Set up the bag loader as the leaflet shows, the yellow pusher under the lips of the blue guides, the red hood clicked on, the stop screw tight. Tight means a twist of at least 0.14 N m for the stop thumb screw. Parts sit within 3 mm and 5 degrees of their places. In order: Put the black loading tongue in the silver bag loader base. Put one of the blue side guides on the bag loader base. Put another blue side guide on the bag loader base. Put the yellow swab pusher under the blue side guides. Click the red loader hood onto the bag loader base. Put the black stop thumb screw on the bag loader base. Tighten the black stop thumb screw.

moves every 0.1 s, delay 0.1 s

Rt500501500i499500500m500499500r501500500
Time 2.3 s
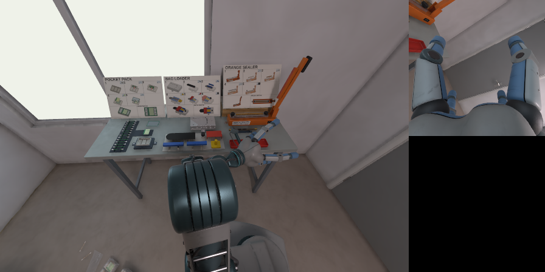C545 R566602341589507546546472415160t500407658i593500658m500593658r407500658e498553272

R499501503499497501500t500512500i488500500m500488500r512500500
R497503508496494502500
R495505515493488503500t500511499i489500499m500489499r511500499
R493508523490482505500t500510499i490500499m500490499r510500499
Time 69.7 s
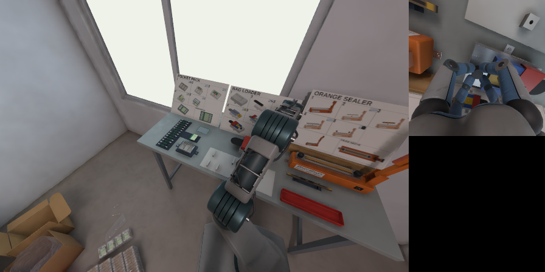C545 R592650373500600500446500584021t500481657i520500657m500521658r480500657e548565320

R499500500500557500500
R499501500500556500500e499504501
R499501500500556500500
R499500500500557501500
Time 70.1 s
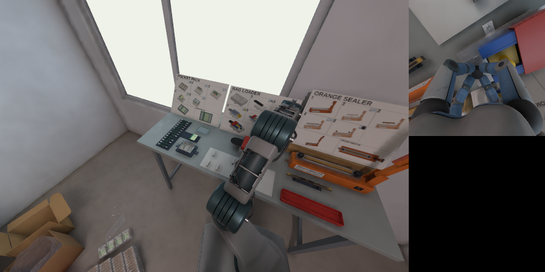C545 R592650373501600500527500596020t500481657i520500657m500521658r480500657e547565320

R499501501500557501500
R499501501500556500500
R499500501500556500500
R500501501500556500500e499505500
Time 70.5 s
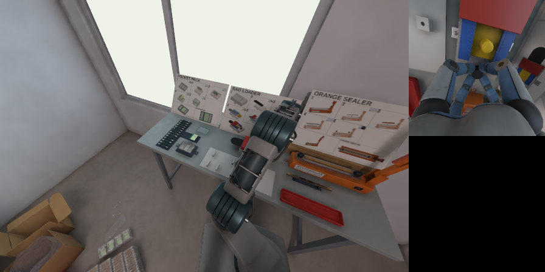C545 R592651373500600500590500544020t500482657i520500657m500521658r480500657e547565320

R500501501500556500500
R500500501500557500500
R500501501500557500500
R500501500500556500500
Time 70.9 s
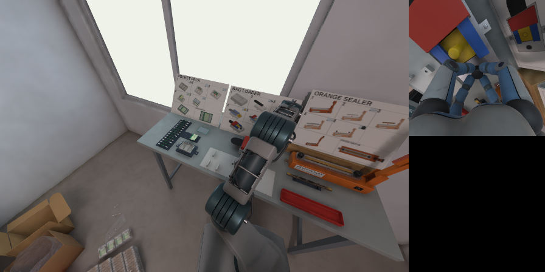C545 R592650374500600500592500462020t500482657i520500657m500521658r480500657e547566320

R500500500500556500500
R500501500500557500500
R500501500500555500500e500503500
R500500500500547500500
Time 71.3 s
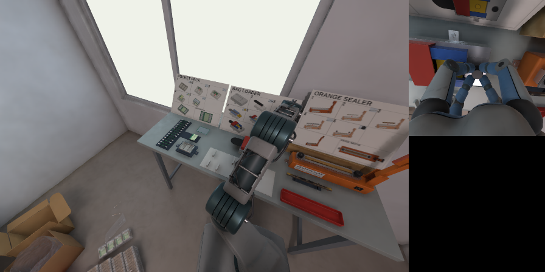C545 R592651374500600500534500406020t500482657i520500657m500521658r480500657e547566320

R500500500500537500500t500506497i491500495m500490495r508500496
R500499499500521500500t500502500i497500499m500497499r503500499
R500497499500506500500t500499500i501500500m500501500r499500500
R500496499500492500500t500497500i503500500m500503500r497500500
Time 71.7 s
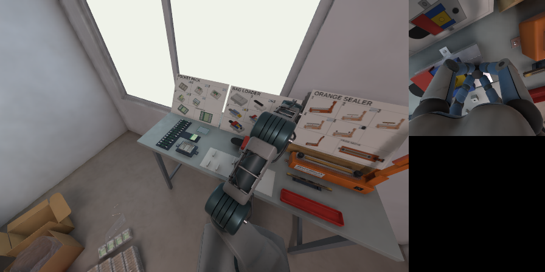C545 R592650374500600500490500401022t500481658i521500658m500522658r480500657e547567320

R500495499500481500500t500496500i504500500m500504500r496500500
R500496500500469500500m500504500
R500499500500457500500t500498500m500502500r498500500e499502500
R501500500500448500500
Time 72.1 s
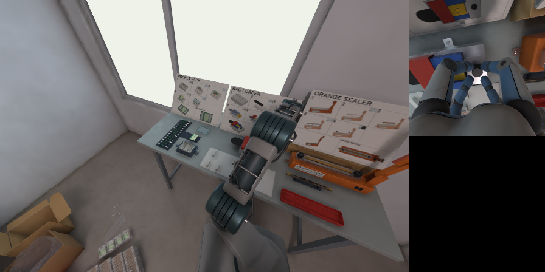C545 R592649374500600500516500401029t500477658i524500658m500525658r476500657e547566320

R500499500500444500500t500499500
R500500500500442500500m500499500r499500500
R500500500500440500500
R500500500500440500500e499500499
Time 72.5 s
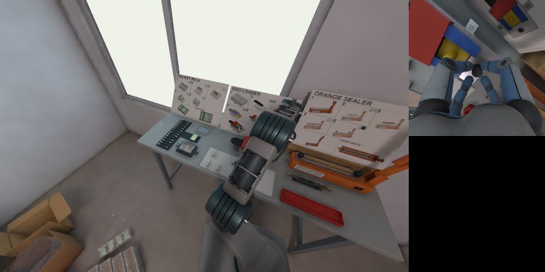C545 R592649373500600500589500453031t500476658i525500658m500525658r475500657e547566320

R500500500500441501500
R500500500500441501500
R501500500500441500500
R500500500500441500500e499501500
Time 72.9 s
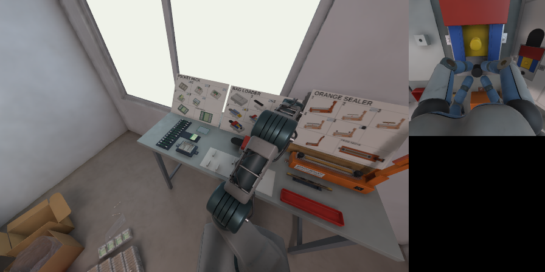C545 R592649373500600500592500539030t500476658i525500658m500525658r475500657e547565320

R500500500500441500500
R500500500500441500500
R500500500500440500500
R500500500500440500500
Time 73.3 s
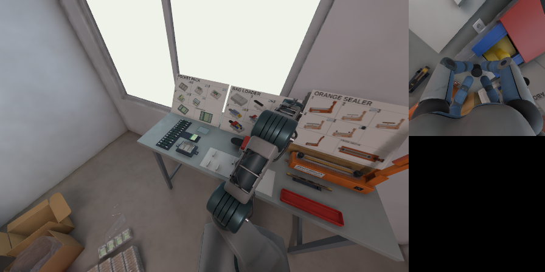C545 R592649374500600500528500596030t500476658i525500658m500525658r475500657e547565320

R500500500500441500500
R500499500500441500500e500502501
R500500500500441500500
R500500500500441500500
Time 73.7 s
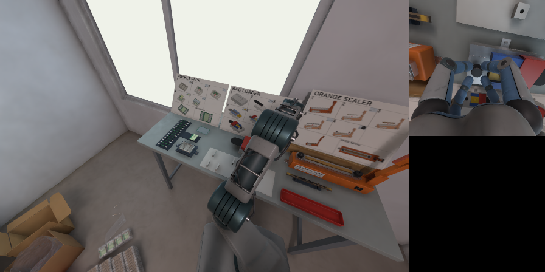C545 R592649373500600500443500582030t500476658i525500658m500525658r475500657e547564320

R500500500500441500500
R500501500500441500500
R500502500500442500500t500506500i494500500m500494500r505500500
R500503500500450500500e499502500
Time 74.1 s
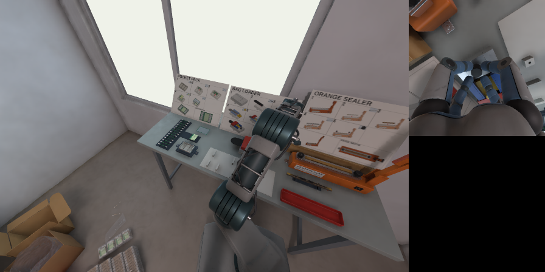C545 R592649373500600500400500509030t500476658i525500658m500525658r475500657e548564320

R500504500500462500500t500506499r505500500
R499502500500479500500t500501499i499500499m500499499r505500500
R500502500500492500500t500504498i496500498m500496498r503500499
Rt500507497i491500496m500491496r507500497
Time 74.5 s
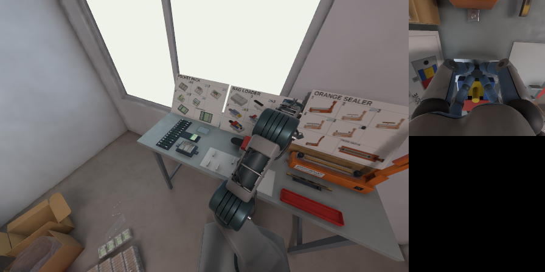C545 R592650374500600500407500463023t500479658i521500658m500521658r479500658e548564321

Rt500510496i487500494m500486494r511500494
R500501500500501500500i487500494r512500494
hold
R499501500500503500500
R499501500500515500500
R499501500500529500500
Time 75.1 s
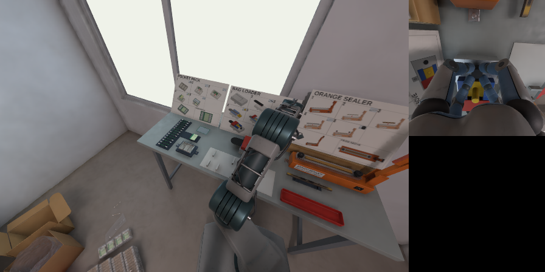C545 R592650374500600500407500464020t500480658i520500657m500520657r480500657e548564321

R499501500500543500500
R499501500500553500500
R499501500500557500500
R499501500500557500500
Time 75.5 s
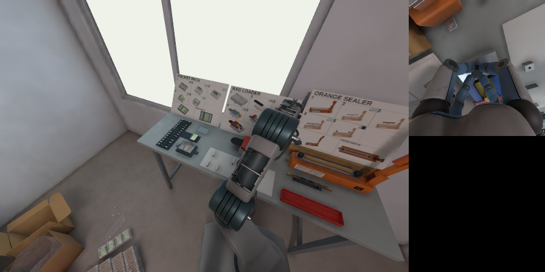C545 R592650373500600500402500521020t500480658i520500657m500520657r480500657e548564320

R499501500500557500500e499504501
R500501500500557500500
R500501500500557500500
R500501500500557501500
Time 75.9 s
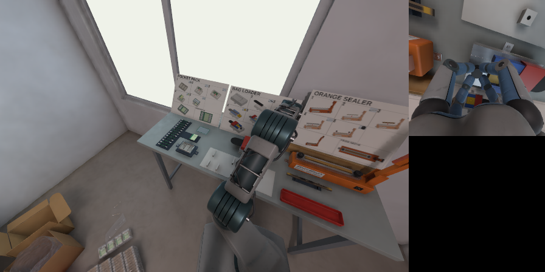C545 R592650373501600500452500588020t500480658i520500657m500520657r480500657e547565320

R500501500500557501500
R499501500500557500500e499503500
R499501500500557500500
R500501500500557500500
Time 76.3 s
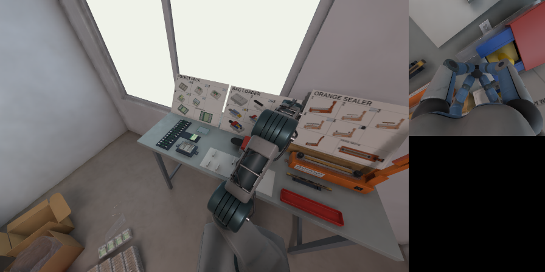C545 R592650373500600500534500594020t500481658i520500657m500520657r480500657e547565320

R500501500500557500500
R500501500500558500500
R500501500500558500500e499505500
R500501500500557500500
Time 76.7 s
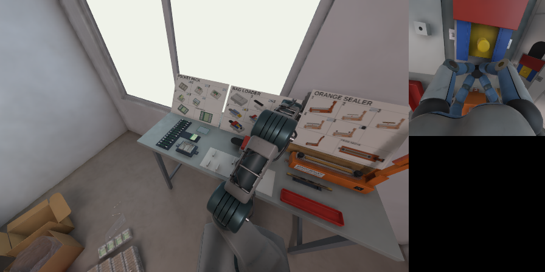C545 R592650373500600500593500536020t500481658i520500657m500520658r480500657e547565320

R500501500500557500500
R500501500500557500500
R500501500500557500500
R500501500500557500500
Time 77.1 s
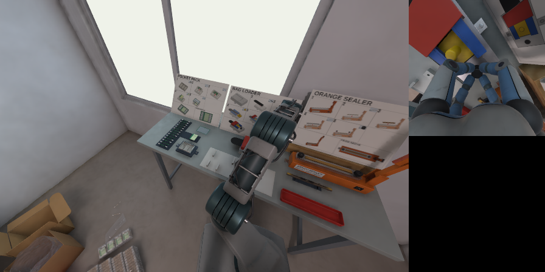C545 R592650374500600500589500454020t500481658i520500657m500520658r480500657e547566321

R500501500500557500500
R499501500500556500500e498502498
R499501500500548500500
R499501500500537500500t500507497i491500496m500490495r509500495
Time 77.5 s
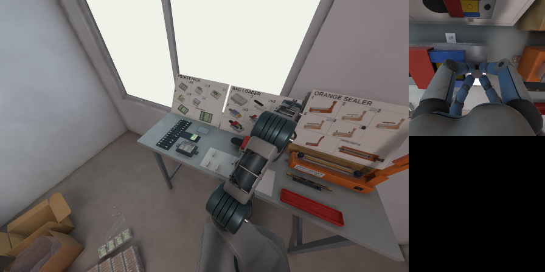C545 R592650374500600500524500403020t500481658i520500657m500520658r480500657e547566320

R500500500500521500500t500502499i497500499m500497499r503500499
R500499500500506500500t500499500i501500500m500501500r499500500
R500497500500492500500t500497500i503500500m500503500r497500500
R500496500500481500500t500496500i504500500m500504500r495500500
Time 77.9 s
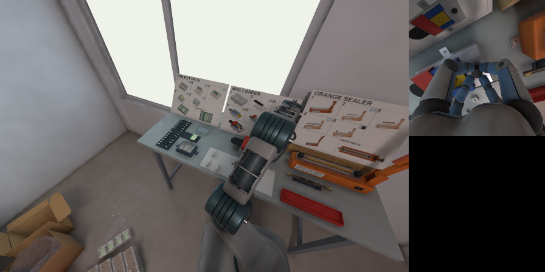C545 R592650373500600500489500401022t500480658i521500658m500521658r479500657e547566320

R500497500500469500500
R500498500500458500500t500497500r498500500
R500499500500449500500e498501499
R500500500500443500500
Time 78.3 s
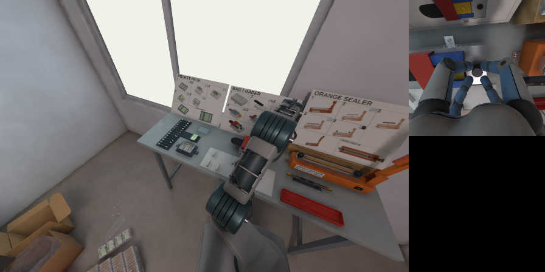C545 R592649373500600500532500405030t500476658i525500658m500525658r475500657e547566320

R500500500500441500500
R501500500500441500500
R501500500500441500500e499500499
R500500500500440501500
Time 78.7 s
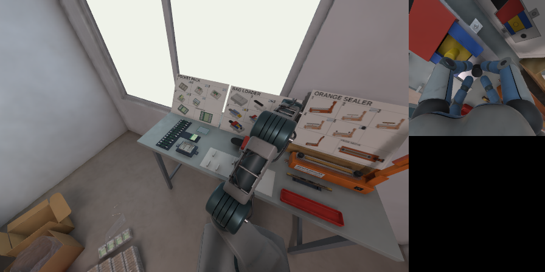C545 R592649373500600500593500463031t500475658i525500658m500525658r475500657e547565320

R499500500500440501500
R500500500500441500500
R500500500500441500500
R500500500500441500500e500500500
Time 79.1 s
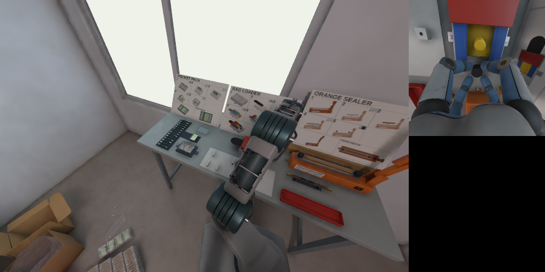C545 R592649373500600500587500549031t500475658i525500658m500525658r475500657e547565320

R501500500500441500500
R500500500500441500500
R500500500500441500500e500500500
R500500500500440500500
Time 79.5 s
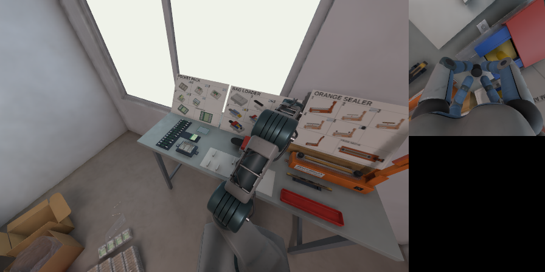C545 R592649373500600500518500598031t500475658i525500658m500525658r475500657e548564320

R500499500500440500500
R500500500500441500500
R500500500500441500500e499501500
R499500500500441500500
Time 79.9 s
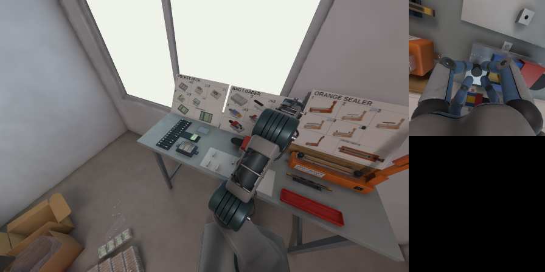C545 R592649373500600500435500576031t500475658i525500658m500525658r475500657e548564320

R499501500500441500500
R501502500500442500500t500506500i495500500m500494500r505500500
R501503500500450500500
R500504500500462500500t500506500i495500500m500494500r505500500
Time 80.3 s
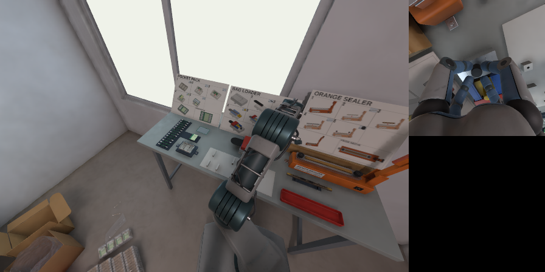C545 R592650373500600500400500499030t500476658i524500658m500524658r476500657e548564320

R500503500500479500500t500501500i499500500m500494500r505500500
Rt500503499i497500499m500496498r502500499
R499502500500499500500t500506497i492500496m500492496r506500497
R500502500t500509495i487500494m500488493r510500494
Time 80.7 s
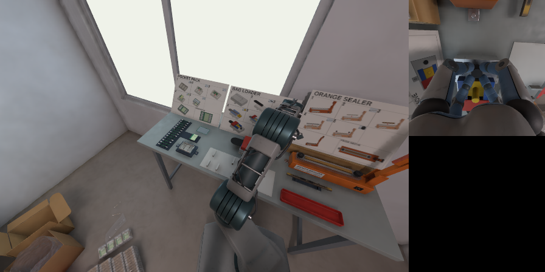C545 R592650374500600500407500463022t500479658i522500658m500520659r480500658e548563321

Rt500510495i486500493m500486493r512500494
Rt500509496i487500494
R500501500500503500500
R500501500500514500500
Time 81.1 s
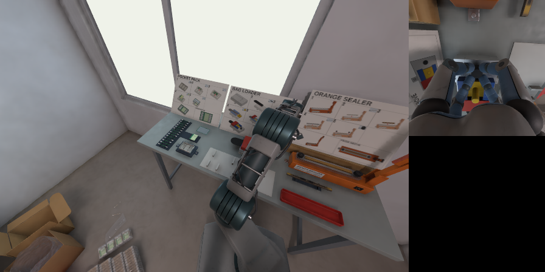C545 R592650374500600500407500463020t500480657i520500657m500520658r480500657e548564321

R500501500500528500500
R500501500500543500500e498504499
R500501500500553500500
R500501500500557500500
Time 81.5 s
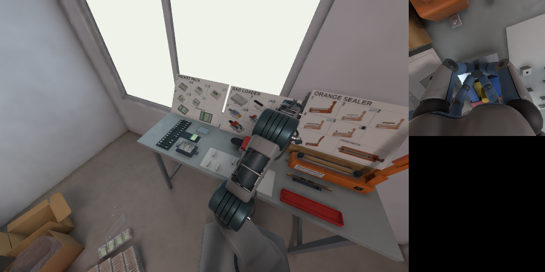C545 R592650374500600500401500510021t500480657i520500657m500520658r480500657e548564321

R500501500500558500500
R500501500500558500500
R500501500499557500500
R500501500499557500500e498504500
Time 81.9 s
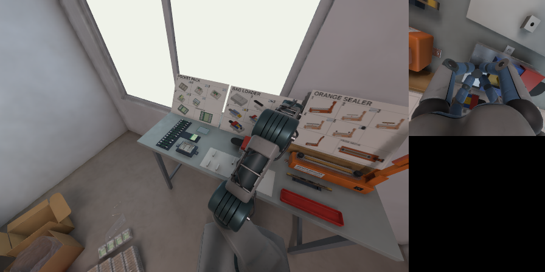C545 R592651374500600500443500582021t500480657i520500657m500520658r480500657e548564320

R500501500500558500500
R500501500500558500500
R500501500500557500500
R499501500500557500500
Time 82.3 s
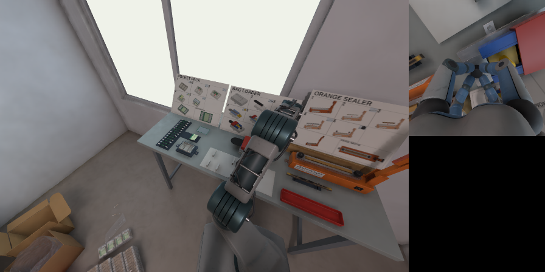C545 R592650374500600500524500597020t500480657i520500657m500520658r480500657e548565321

R499501500500557500500e498504499
R500501500500557500500
R500501500500557500500
R500501500500557500500
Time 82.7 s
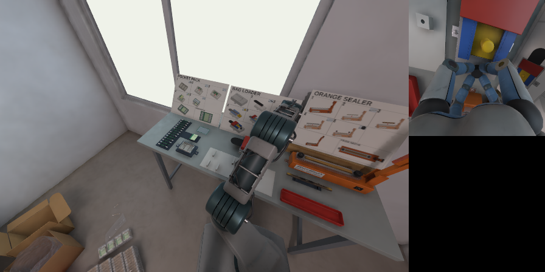C545 R592650373500600500589500546020t500480657i520500657m500520658r480500657e547566320

R500500500500557500500
R500500500500557500500
R500501500500557500500
R500501500500557500500e498504498
